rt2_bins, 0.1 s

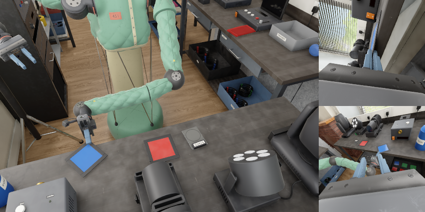R 533 -465 286, 76 53 -38, 54 -83 -10, 34. L 782 -314 3, 100 6 1, 1 1 -100, 3. Camera 1395 -175 788, -67 20 -72, 30 95 -2

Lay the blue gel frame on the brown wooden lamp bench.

0 128 128 128 128 128 128 176 128 128 128 127 128 128 199
